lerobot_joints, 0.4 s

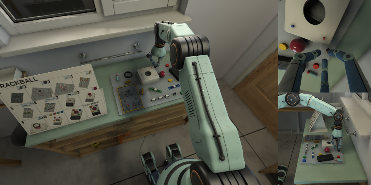R joints 11 56 48 2 65 -5, 636 -124 58, -1 0 -100, 99 -11 -1, 22, tips 0 -19 147, 17 10 146, -17 10 146. Torso joints 172. Base. Head -17 57. Camera 46 189 698, 52 -16 -84, -30 -95 0
{"j1.pos": 10.6, "j2.pos": 55.8, "j3.pos": 48.4, "j4.pos": 2.1, "j5.pos": 65.5, "j6.pos": -4.7, "grip.pos": 16, "thumb_x.pos": 0.0, "thumb_y.pos": -19.3, "thumb_z.pos": 146.9, "index_x.pos": 16.6, "index_y.pos": 9.6, "index_z.pos": 146.3, "middle_x.pos": -16.5, "middle_y.pos": 9.6, "middle_z.pos": 146.3, "t1.pos": 171.8, "forward.pos": 0.0, "left.pos": 0.0, "turn_left.pos": 0.0, "pan.pos": -17.3, "tilt.pos": 57.2}

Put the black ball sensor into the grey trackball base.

{"j1.pos": 10.4, "j2.pos": 59.9, "j3.pos": 41.0, "j4.pos": 2.1, "j5.pos": 68.8, "j6.pos": -4.5, "grip.pos": 16, "thumb_x.pos": 0.0, "thumb_y.pos": -19.4, "thumb_z.pos": 146.9, "index_x.pos": 16.9, "index_y.pos": 9.8, "index_z.pos": 146.4, "middle_x.pos": -16.8, "middle_y.pos": 9.8, "middle_z.pos": 146.4, "t1.pos": 171.7, "forward.pos": -0.3, "left.pos": 0.2, "turn_left.pos": 0.0, "pan.pos": -17.3, "tilt.pos": 57.2}
